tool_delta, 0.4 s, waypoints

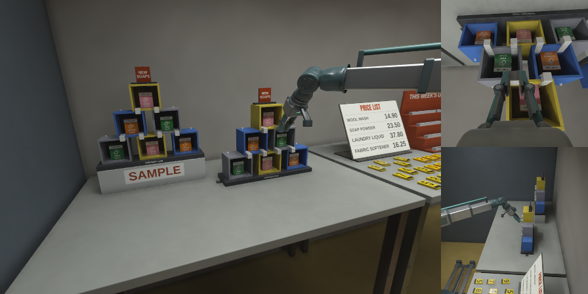R 253 166 848, -19 79 58, -95 -1 -30, 17. Base. Camera 400, -1 27 96, 100 4 0

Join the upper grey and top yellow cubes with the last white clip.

R490500509500500499493 B500500500
